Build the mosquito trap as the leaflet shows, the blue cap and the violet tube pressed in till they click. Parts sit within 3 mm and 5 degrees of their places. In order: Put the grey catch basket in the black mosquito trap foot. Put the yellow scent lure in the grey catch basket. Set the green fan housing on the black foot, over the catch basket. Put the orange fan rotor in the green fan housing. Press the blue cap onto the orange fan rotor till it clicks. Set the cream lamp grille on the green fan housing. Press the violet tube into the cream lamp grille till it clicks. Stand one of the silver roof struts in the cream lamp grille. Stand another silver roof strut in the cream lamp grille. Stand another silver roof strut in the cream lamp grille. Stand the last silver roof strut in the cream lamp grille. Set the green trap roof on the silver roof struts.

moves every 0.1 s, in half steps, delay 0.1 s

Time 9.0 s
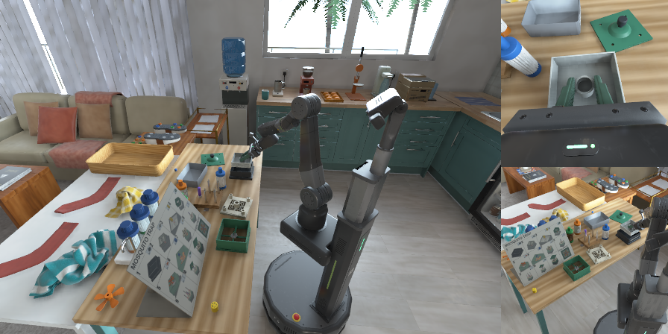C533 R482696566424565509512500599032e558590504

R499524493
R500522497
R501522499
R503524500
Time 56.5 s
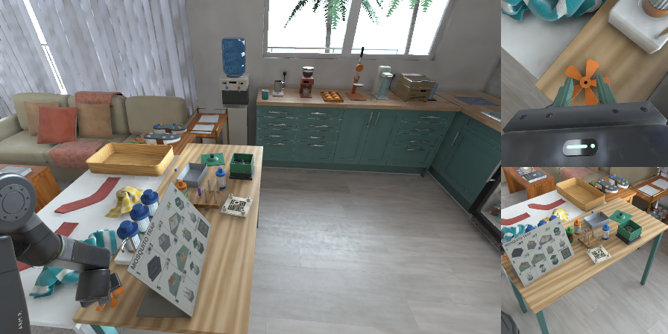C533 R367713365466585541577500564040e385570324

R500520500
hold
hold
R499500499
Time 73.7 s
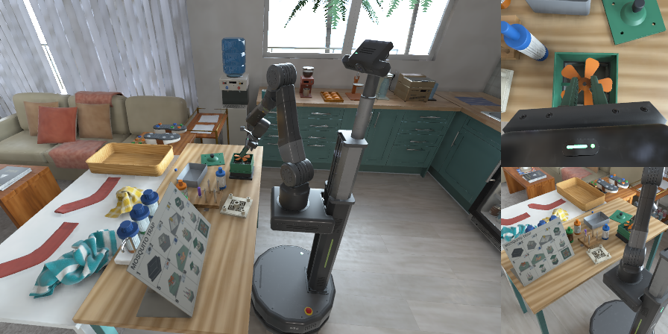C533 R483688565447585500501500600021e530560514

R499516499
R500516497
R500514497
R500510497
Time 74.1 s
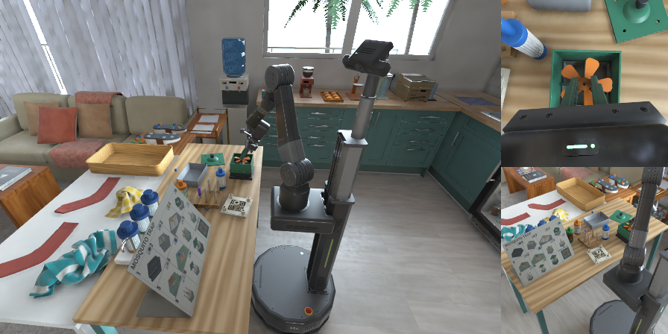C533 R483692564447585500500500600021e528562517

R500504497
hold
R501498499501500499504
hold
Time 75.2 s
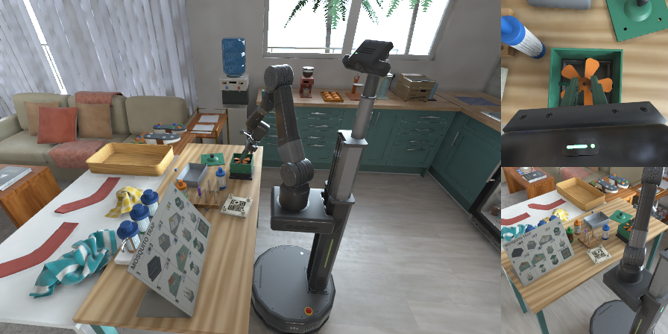C533 R483694564448585500500500600021e528563518

R500524500
R501522499500500500513
R500514497
R500504497
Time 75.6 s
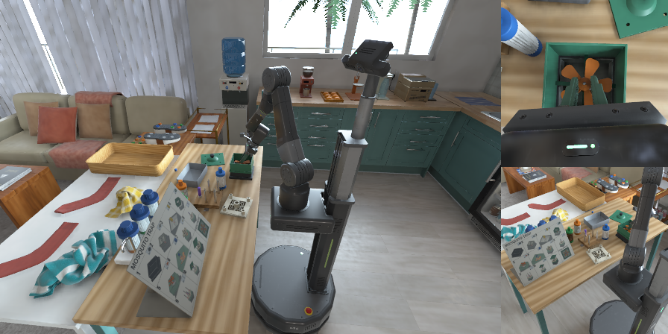C533 R483699565448585500500500600021e526565522

hold
hold
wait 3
R501486499
R499470499
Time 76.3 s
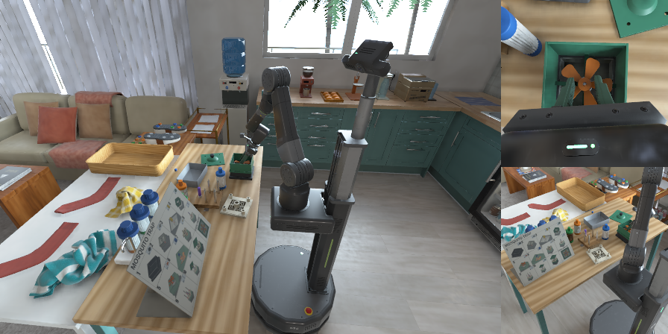C533 R483699564448585500500500600034e525565523

R494446500
R487428504
R469434513500500497500
R444452523500502494500
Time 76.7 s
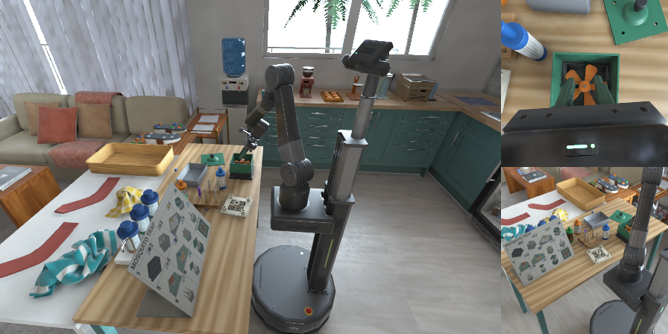C533 R482688565448585500500500600034e529561514

R424480533500502492500
R413504539500502492500
R406518540500502492500
R407520539500502492500
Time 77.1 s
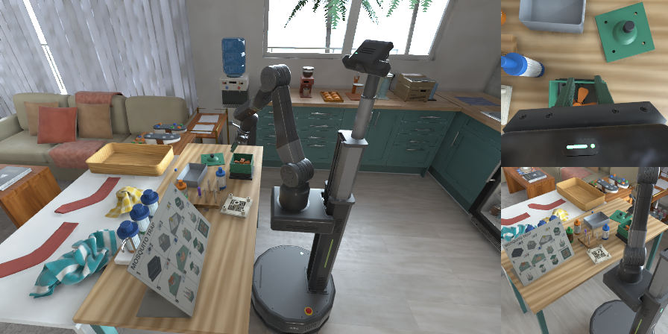C533 R466683572453588500502500600034e522563514

R409520534500502492500
R407518530500502492500
R405518522500500492500
R405520516502500493500
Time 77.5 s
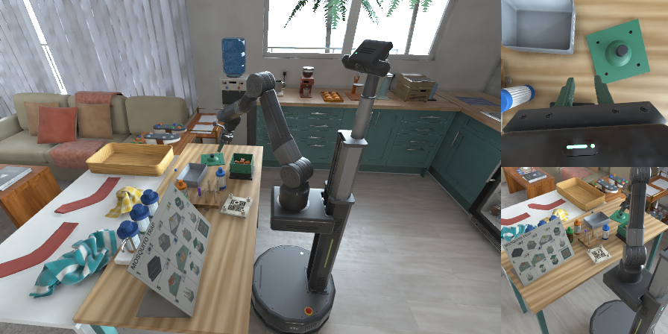C533 R445688581459591500503501600034e507572521

R404520509502500493500
R402520502500500492500
R403520493502500490500
R403518488500500492500
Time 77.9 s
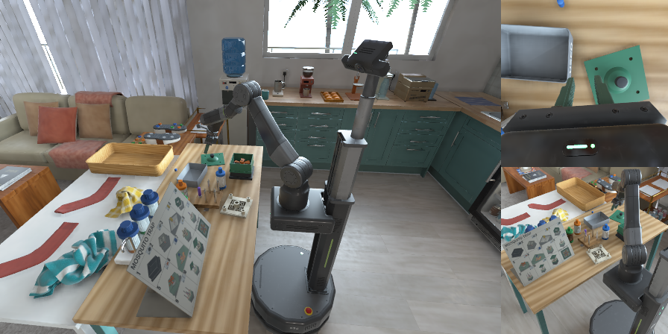C533 R423693583466594500503501600034e491583524

R404518481500498492500
R406518474500498492500
R405518469502498493500
R406518471502498493500
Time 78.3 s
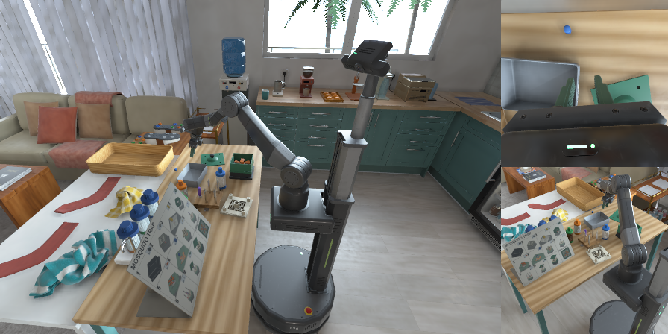C533 R401697579474596500502501600034e477596523

R410518472500498492500
R419520472500498494500
R441532479500498497500
R465542486500500497500
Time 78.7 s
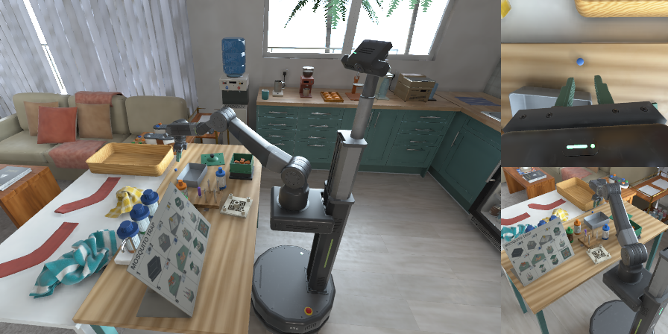C533 R381702574480598500500500600034e463614521

R485540495
R497528497
R503514497
hold
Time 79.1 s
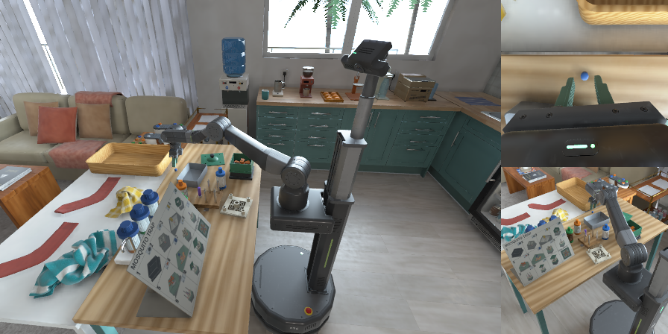C533 R376711572482598500500500600034e459624520

hold
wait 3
R503496497
hold
R503496497
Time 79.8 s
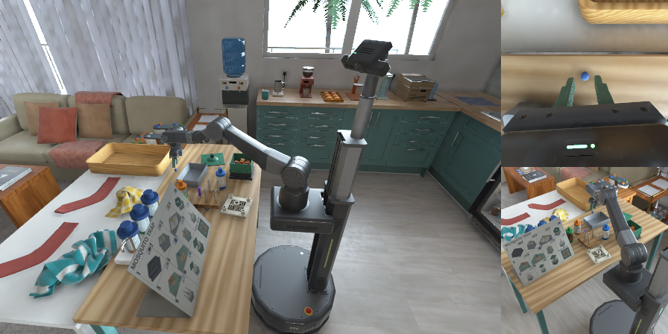C533 R376711572481598500500500600034e459624520

hold
hold
R501506499
R500516500
R500528500
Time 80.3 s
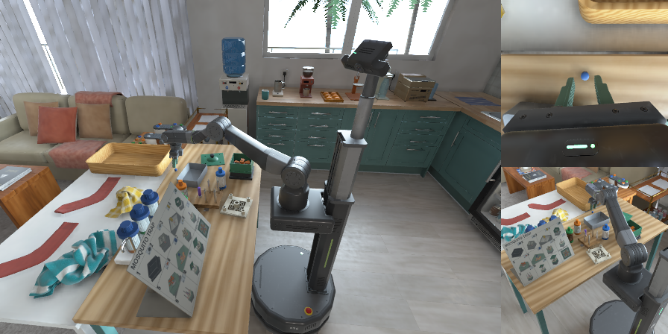C533 R376712572481598500500500600034e459624520

R499534499
R500530497
R503520497
R503508497
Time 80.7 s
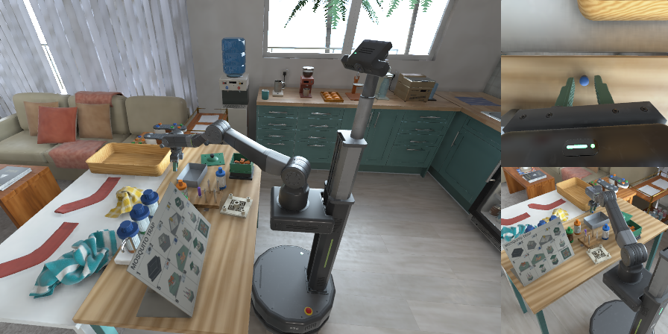C533 R375719572481598500500500600034e457628521

hold
hold
R501498499500500500466
hold
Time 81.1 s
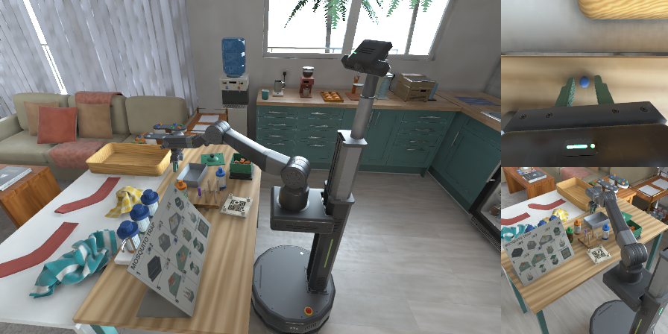C533 R375720572481598500500500600034e457629521

hold
R503498497
hold
hold
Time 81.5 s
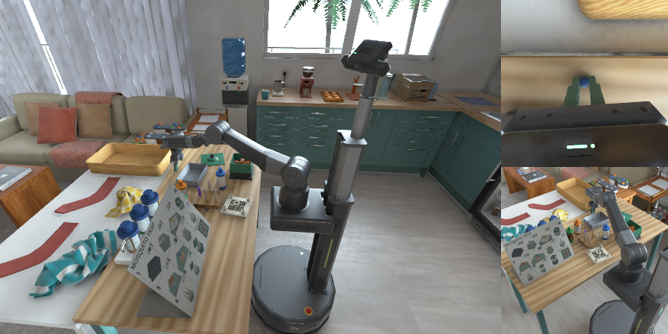C533 R376720572481598500500500600016e457629521

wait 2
R501484499
R503466497
R509440497
R518418496
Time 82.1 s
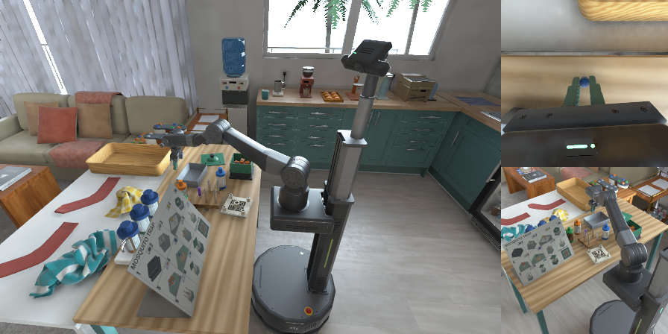C533 R376715572481598500500500600016e458627521

R540410495500502500500
R561416494500504500500
R581434492500504500500
R595454493500506500500
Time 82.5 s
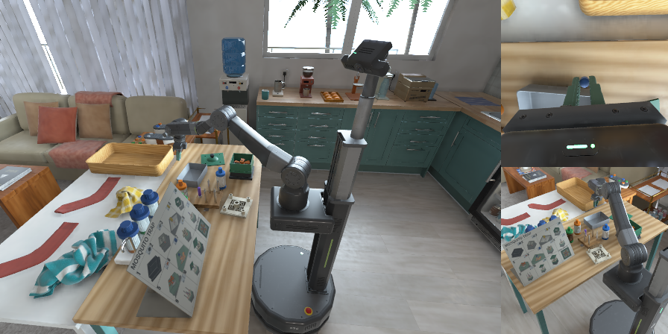C533 R386697571481598500502500600016e465609519

R603472493500506497500
R606482490500506497500
R608488489500508500500
R609488490500508500500
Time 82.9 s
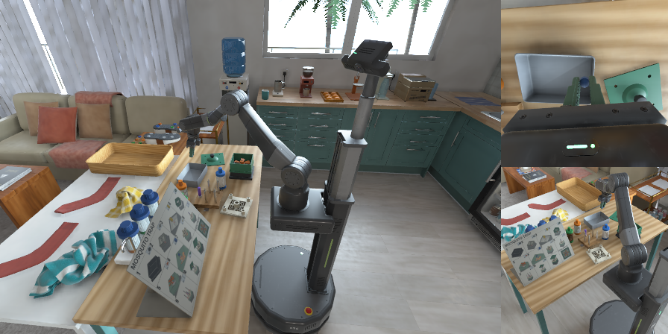C533 R408692570481598501507500600016e479589517

R608488491499508499500
R608488491499508499500
R608488491501510499500
R608486489501510499500
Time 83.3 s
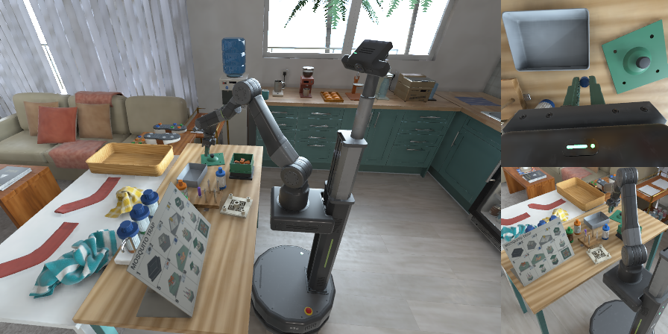C533 R432689568481598502513500599016e493576514

R609486490500512500500
R608488491499512499500
R608488491500512497500
R606488490501514499500
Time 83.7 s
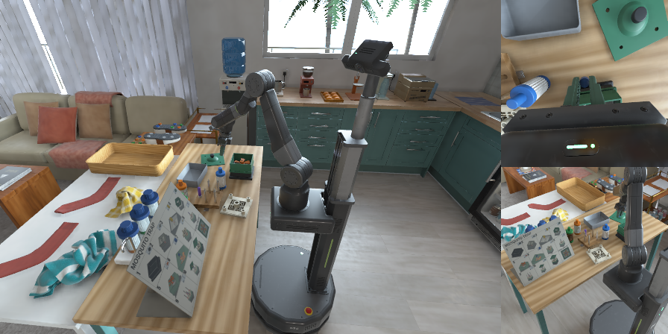C533 R456687566481598504522500597016e507567511

R606488490500514500500
R601492493500512500500
R582504494499510499500
R557516493499508499500
